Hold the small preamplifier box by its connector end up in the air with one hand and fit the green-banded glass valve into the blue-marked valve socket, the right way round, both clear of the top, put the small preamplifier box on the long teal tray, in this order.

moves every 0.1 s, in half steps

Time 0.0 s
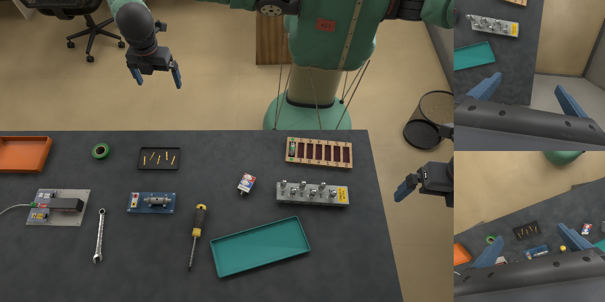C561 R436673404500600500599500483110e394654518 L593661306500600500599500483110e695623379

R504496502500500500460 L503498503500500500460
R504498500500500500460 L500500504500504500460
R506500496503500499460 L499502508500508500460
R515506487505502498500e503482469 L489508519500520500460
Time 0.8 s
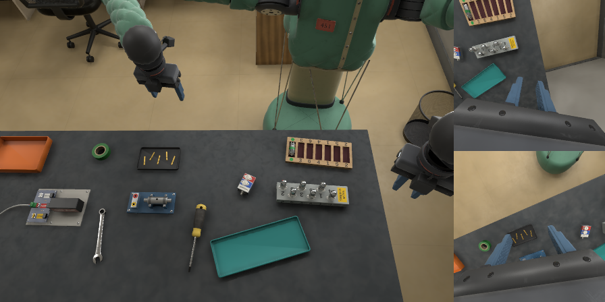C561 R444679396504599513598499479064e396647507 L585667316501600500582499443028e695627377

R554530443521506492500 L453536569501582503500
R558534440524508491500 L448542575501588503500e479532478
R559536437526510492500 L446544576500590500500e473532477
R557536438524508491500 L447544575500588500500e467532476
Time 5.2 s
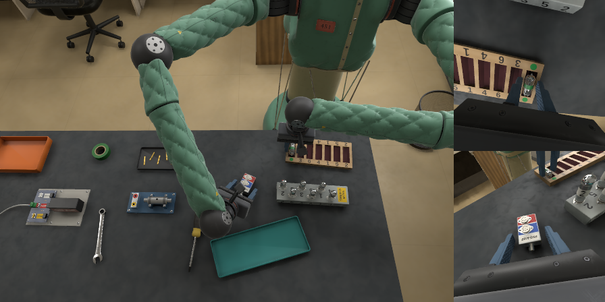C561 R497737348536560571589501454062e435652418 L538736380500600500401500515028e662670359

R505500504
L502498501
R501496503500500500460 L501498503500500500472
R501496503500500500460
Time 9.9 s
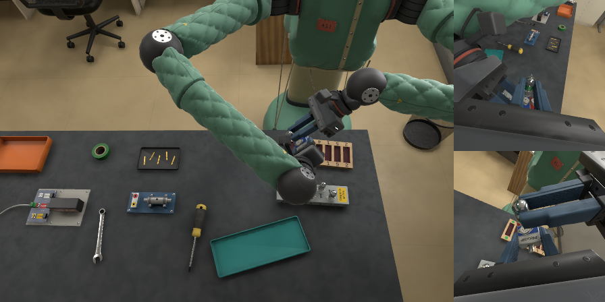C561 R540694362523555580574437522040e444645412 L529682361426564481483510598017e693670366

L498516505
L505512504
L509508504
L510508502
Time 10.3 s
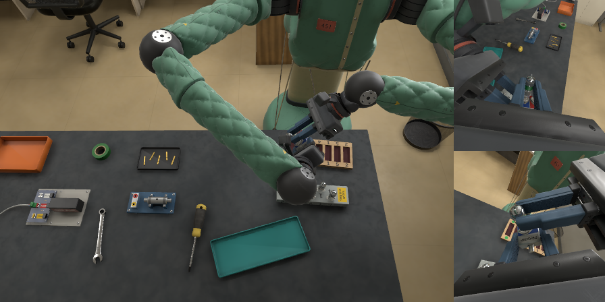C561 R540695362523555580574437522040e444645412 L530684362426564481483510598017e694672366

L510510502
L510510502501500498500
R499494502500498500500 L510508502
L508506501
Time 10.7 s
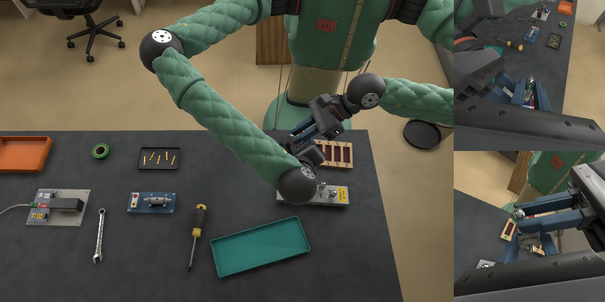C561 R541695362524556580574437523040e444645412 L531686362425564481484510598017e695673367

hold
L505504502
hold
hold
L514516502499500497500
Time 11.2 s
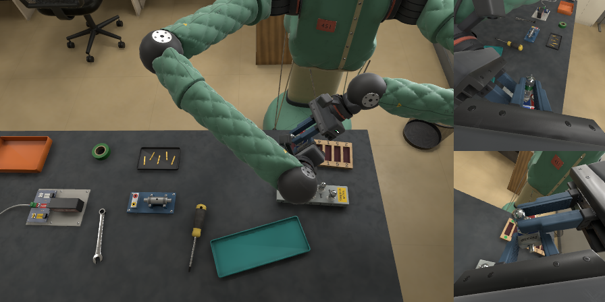C561 R541695362524556579574437523040e444645412 L531686362425563481484510598017e696673367

L523526502497502497500
L523526502498502495500
R492486499 L517518501497502492500
hold
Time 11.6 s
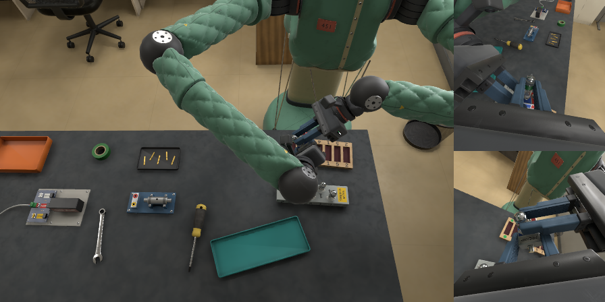C561 R542696362524556579574437522040e444645412 L534689362424562481486513598017e698675368

L509510500499500493500
L501500498499500493500
L494490499
L491486500e481484494
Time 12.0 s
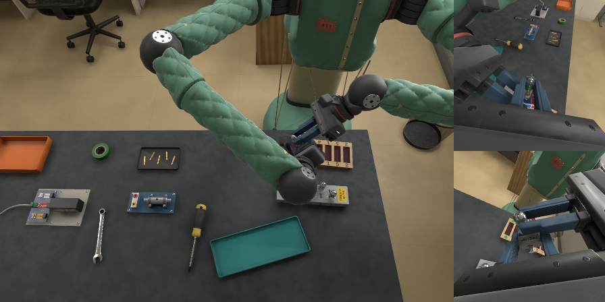C561 R541695362523556580574437523040e444645412 L532688362426564481487514598017e697674367

L492488503
L497492503
L501496503
hold
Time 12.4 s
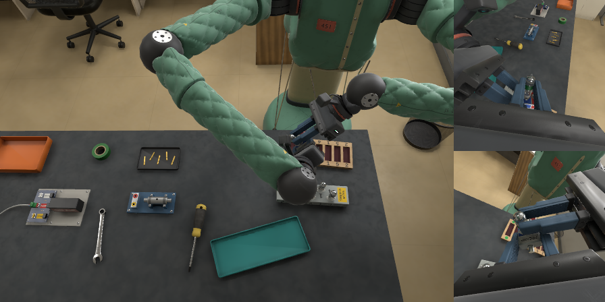C561 R540694362523555580574437523040e445645412 L532687362426565481487514598017e696672367

hold
L501496503
hold
L501496503500500500510
L501496503500500500507
hold
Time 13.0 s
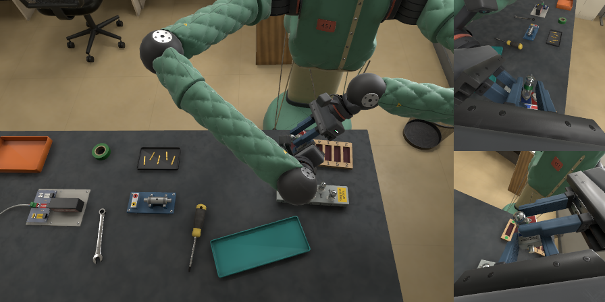C561 R540695362523555580574437523040e445645412 L532687362426565481487514598027e696672367

hold
hold
L505494504
L513486506
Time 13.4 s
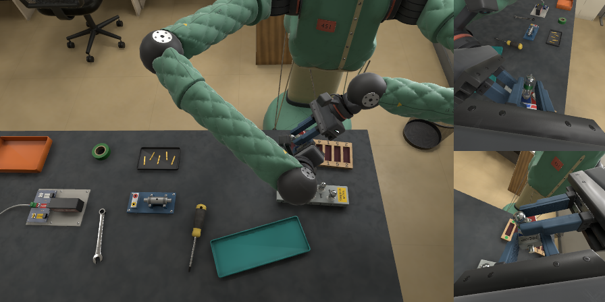C561 R540695362523556580574437523040e444645412 L533687362426565481487514598024e696672367

L527474508
R500496500500502500500 L541462512
R497498492503508503500 L548456515
R490502478506514507500 L548458515
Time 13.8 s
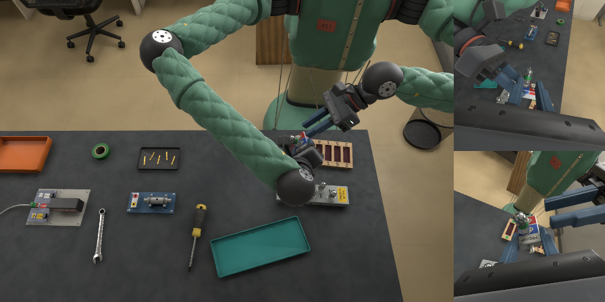C561 R540695360525555580576438519040e444645412 L541679364426565481487514598024e703669370

R479508453511528514500e516510483 L536466512
R469514429517544521500e519508482 L521478507
R459518411521554527500e520514480 L507490503
R453520400524560530500e521522477
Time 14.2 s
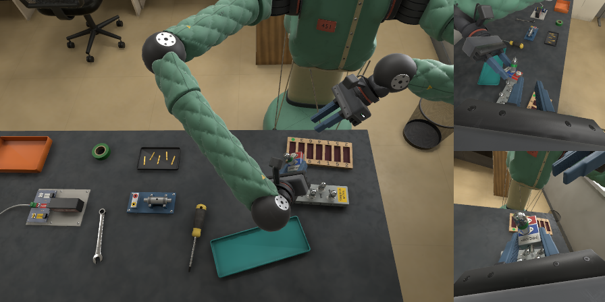C561 R534698347539550577585448491040e446646411 L545676365426565481487514598024e708667373

R451520395525564531500e525522474
R452522393525566531500e530518472
R454522394525564531500e536520468
R453524391523564532500e539522467
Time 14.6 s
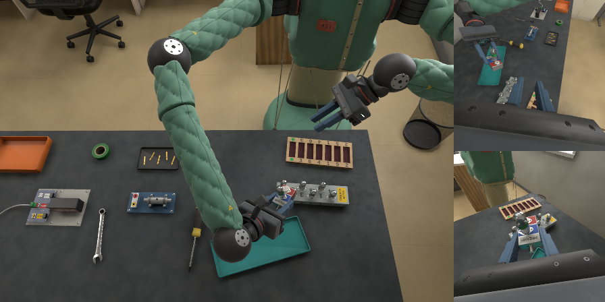C561 R524703324561548563579473444040e450647407 L545676366426565481487514598024e708667373

R454530398522560530500e541530463
R458536409521554527500e543536462 L501498503
R469552433515542520500e536546464
R481566459509526515500e532552468
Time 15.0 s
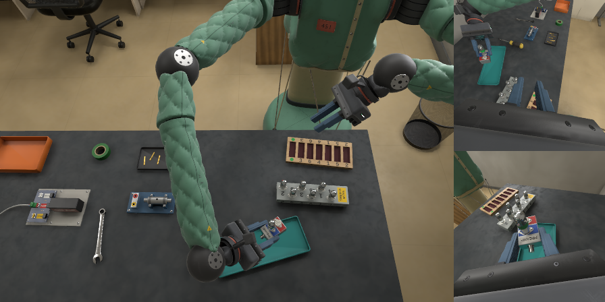C561 R515713304572553544553498415040e455651403 L545676366426565481487514598024e708667373

R491582481505514509500e528560471
R498586495e527568470
R499580502
R501560503e515572482
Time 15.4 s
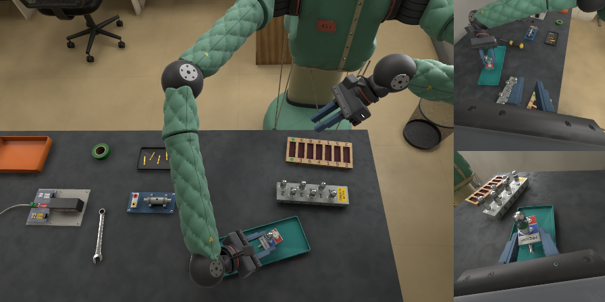C561 R514729302573555542550500413040e456660400 L545676366426565481487514598024e708667373

R501540503e514564484
R500524504e517544486
R501510503
R501504503
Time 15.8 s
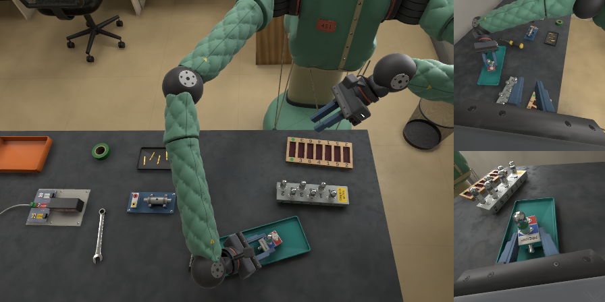C561 R514735302573554542550500413040e456666400 L545676366426565481487514598024e708667373

hold
R501500503
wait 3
R501500503499500502512
hold
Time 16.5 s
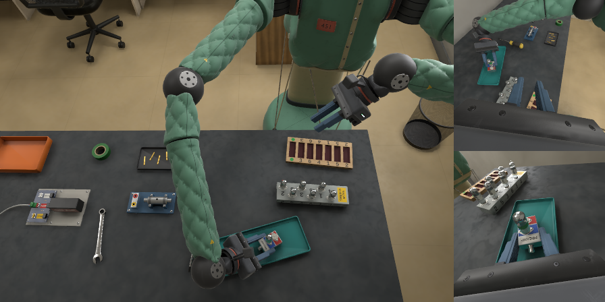C561 R514736302573554542550500413040e456667400 L545676366426565481487514598024e708667373

hold
hold
hold
R497492501
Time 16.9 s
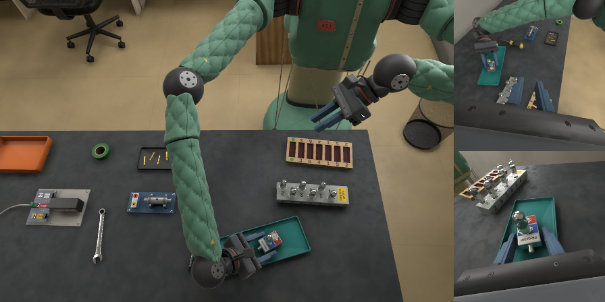C561 R514736302573555542550500413052e456667400 L545676366426565481487514598024e708667373

R490484498
R480470491
R472454485
R468434483
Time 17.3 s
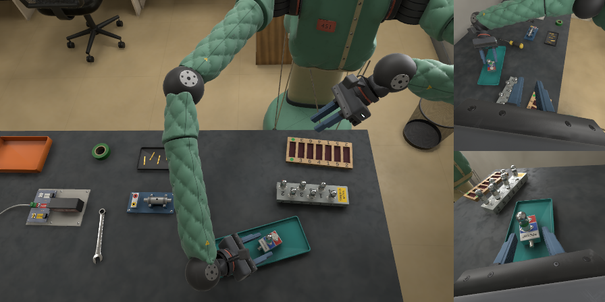C561 R511732300573555542550500413052e457666399 L545676366426565481487514598024e708667373

R467418485e532494482
R473406488e534484483
R480404491e535484481
R487430494
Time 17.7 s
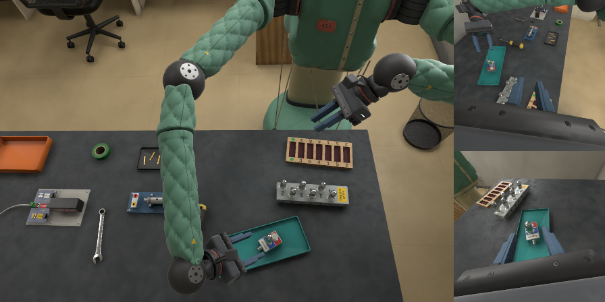C561 R504713296573555542550500413052e458659399 L545676366426565481487514598024e708666373

R494458499
R497484501
R499492502
hold
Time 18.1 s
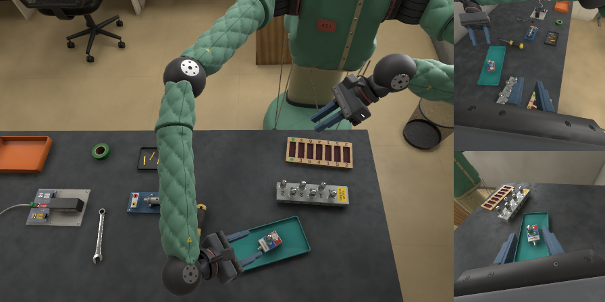C561 R503708295573555542550500413052e459657399 L545676366426565481487514598024e708667373

hold
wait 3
R500498504
hold
hold
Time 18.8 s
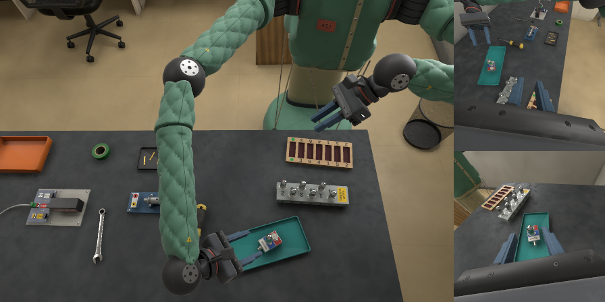C561 R503708296573555542550500413052e458657399 L545676366426565481487514598024e708667373

hold
hold
hold
hold
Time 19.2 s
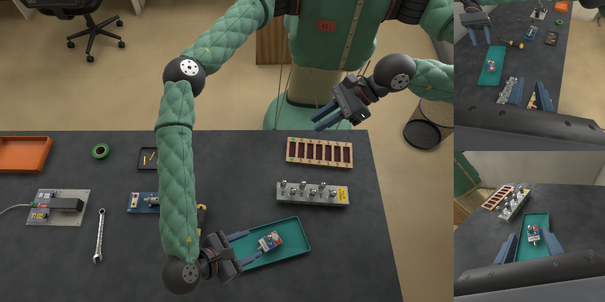C561 R503708296573555542550500413052e459657399 L545676366426565481487514598024e708667373

hold
hold
hold
hold
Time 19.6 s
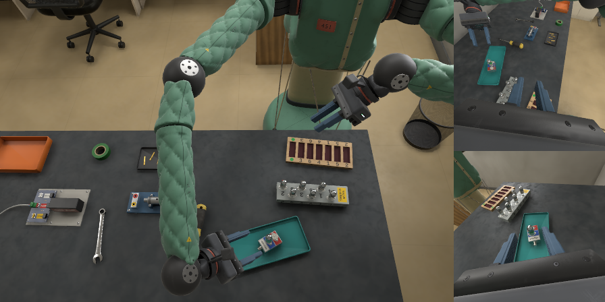C561 R503708296573555542550500413052e459657399 L545676366426565481487514598024e708667373

done
